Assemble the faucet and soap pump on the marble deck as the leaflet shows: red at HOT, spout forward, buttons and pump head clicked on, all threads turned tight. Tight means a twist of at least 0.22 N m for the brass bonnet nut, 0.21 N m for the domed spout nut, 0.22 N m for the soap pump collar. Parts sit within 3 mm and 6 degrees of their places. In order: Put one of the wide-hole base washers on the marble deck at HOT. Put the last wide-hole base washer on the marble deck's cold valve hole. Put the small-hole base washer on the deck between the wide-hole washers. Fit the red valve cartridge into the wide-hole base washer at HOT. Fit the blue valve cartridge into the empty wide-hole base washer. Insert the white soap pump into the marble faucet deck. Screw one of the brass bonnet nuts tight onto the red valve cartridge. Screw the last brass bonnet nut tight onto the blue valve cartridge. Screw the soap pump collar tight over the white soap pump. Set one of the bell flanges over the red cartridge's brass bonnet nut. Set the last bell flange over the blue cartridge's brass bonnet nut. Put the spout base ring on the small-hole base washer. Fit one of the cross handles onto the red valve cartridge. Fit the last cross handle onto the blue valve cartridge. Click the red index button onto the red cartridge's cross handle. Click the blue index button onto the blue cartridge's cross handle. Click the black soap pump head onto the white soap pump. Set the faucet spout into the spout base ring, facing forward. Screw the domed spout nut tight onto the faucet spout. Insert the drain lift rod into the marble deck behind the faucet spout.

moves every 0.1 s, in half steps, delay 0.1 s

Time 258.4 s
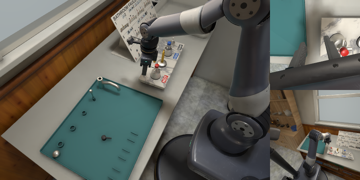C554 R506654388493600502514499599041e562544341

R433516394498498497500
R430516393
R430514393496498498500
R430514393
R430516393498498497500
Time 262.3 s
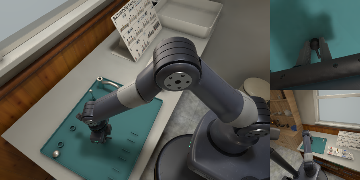C554 R461687317500600500511500599020e521567315

R547458533500502500500
R578462554500504500500
R598470568500504500500
R603478572500506500500
R602482575502506499500
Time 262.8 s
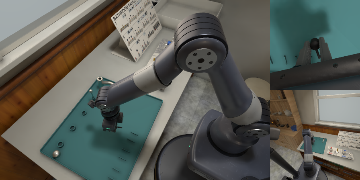C554 R476678328499600500513500599020e534555320

R604482578502506499500
R601484577501506497500
R601484580501506497500
R597484582502506499500
R596484585500508500500
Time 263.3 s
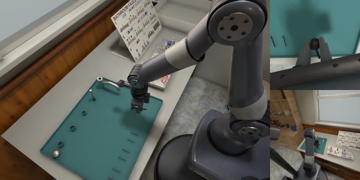C554 R503673349500600500519500598020e551546329

R593484587500508500500
R590482589502508499500
R589482592502508499500
R585482594501506497500
R581482598501506497500
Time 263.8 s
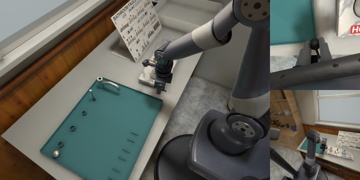C554 R528668373499600499526501597020e566541337

R574482602502508499500
R570484607502508499500
R565484610502508499500
R557482613502508499500
R553480617502506499500
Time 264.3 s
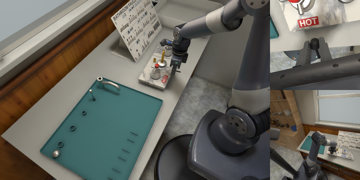C554 R549664401499600499533501595020e575543348

R544482622501506497500
R534484624501506497500
R524484623502506499500
R517482627503506501500
R505484627501506502500
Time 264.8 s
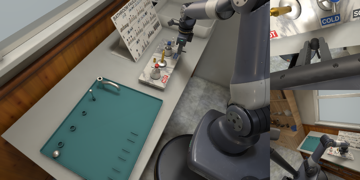C554 R560659434500600499538501592020e578553365

R495488626500506500500
R489498620502506499500
R484510607
R488524570
R493530532
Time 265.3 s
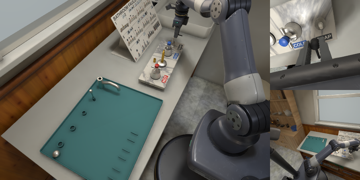C554 R559658467500600499543501590020e576575387

R496518509
R498506501
hold
hold
hold
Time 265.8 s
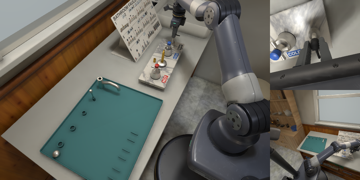C554 R558663471500600500543500590020e575582390

hold
R500498496
R499498494
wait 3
R499500498
R499502498501502502500
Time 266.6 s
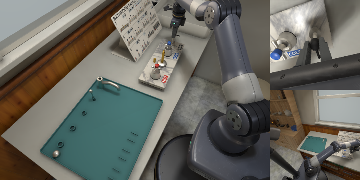C554 R557663471500600500543500590020e575581390

R500506500
R502508499
R501510497
R501508497
R501510497
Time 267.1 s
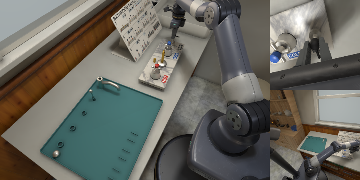C554 R557665471499600500544500590020e575581390

R502510499
R501512497
R501514497
R501516497
R501518497
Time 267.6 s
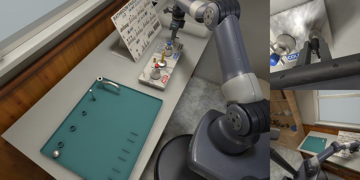C554 R557667471499600501544500590020e575582391

R501522497
R501524497
R500500500500500500500
R501498497
hold
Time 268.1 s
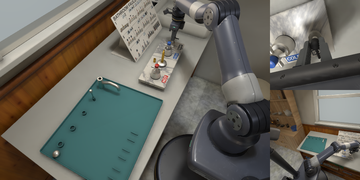C554 R557668471499600501544500590020e575583391

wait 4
R501496497
hold
hold
R501496497498500501515
hold
hold
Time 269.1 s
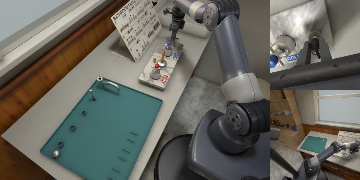C554 R557668471499600500544501590024e575583391

hold
hold
hold
R502488499
R502468499
R492446491
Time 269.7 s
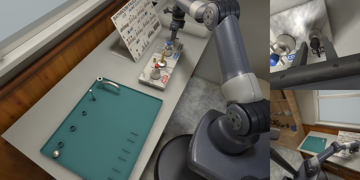C554 R557666471499600500544501590035e575583391

R478428478
R452432458500498500509
R425460435
R407484420
R402498416
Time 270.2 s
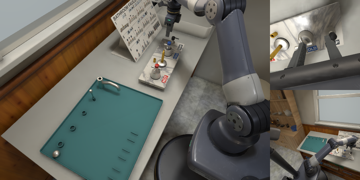C554 R544652460499600500543500590044e571572383

R405502417
R405502417499502498500
R402502416
R403504418498500501500
R403502418
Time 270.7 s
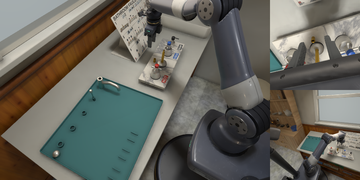C554 R517653438500600500544500590044e559563370

R403504418
R403504418
R404502420
R404502420
R404502420
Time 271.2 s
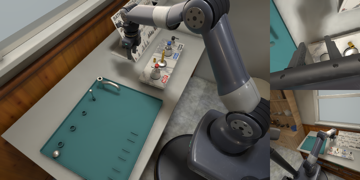C554 R490654415500600500544500590044e547562360

R402504416
R403504418
R408510422497500499500
R413520428
R435532445
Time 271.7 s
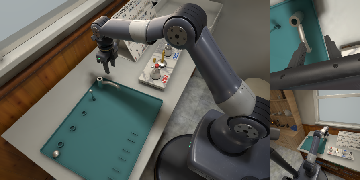C554 R463657393501600499544500590044e533568351

R469538472
R493530492
R500514500
hold
hold
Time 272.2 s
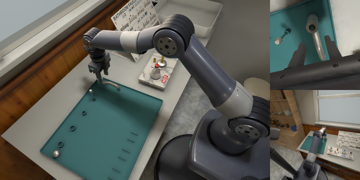C554 R456664388500600499544501590044e526574349

hold
hold
hold
R504498502
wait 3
R502516499501500502500
R503534501505500504500
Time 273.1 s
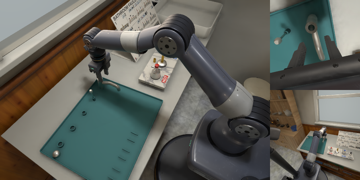C554 R457664388500600499544501590044e526574349

R504548500506500506500
R504550500504500507500
R502540499503500505500
R502524499
R502510499501500502500
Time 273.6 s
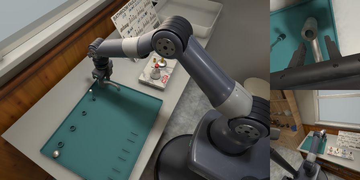C554 R457675388496600503544499590044e525576350

hold
hold
R503498501500500500460
R503498501500500500460
R502498499500500500460
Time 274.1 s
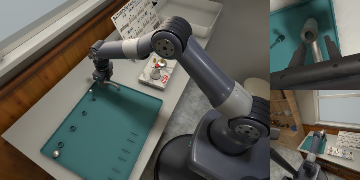C554 R457677388495600503544499590040e525576350

hold
hold
hold
R503496501
R503478501
R503458501
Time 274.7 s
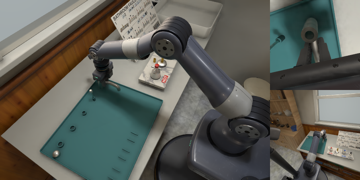C554 R457677388495600503543499590018e525576350

R503438501
R508428502
R539426514
R574430531
R601442541499500498500
